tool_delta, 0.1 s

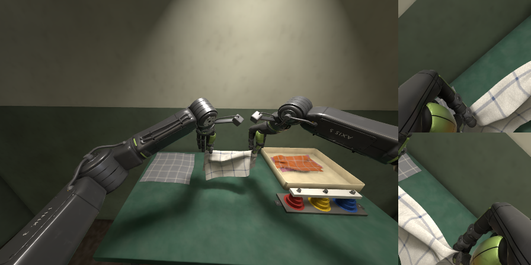R 220 300 460, -6 100 -1, -19 -1 98, 0, tips 15 34 123, 21 48 125, 7 51 125, -13 47 122, -28 49 109. L 45 309 464, 2 100 0, -15 0 -99, 0, tips 10 -54 116, 20 -37 120, 4 -61 125, -13 -47 121, -28 -48 109. Base. Camera 1306, 0 44 90, 100 0 0

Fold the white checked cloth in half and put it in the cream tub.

R499500500500500500500t505536482i497478488m498489494r500501500l500501500 L501500500500500500500t508484491i498510494m501509495r500500500l500500500 B503464500
